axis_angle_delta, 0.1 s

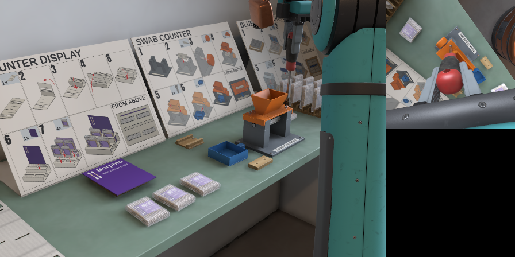R 598 -493 259, 0 0 -100, -93 37 0, 31. Camera -125 416 500, 72 -58 -39, -62 -78 0

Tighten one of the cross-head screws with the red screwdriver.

position: 0.0 0.0 -0.3; rotation: 0.03 0.03 1.00 2.4; gripper: 2.2
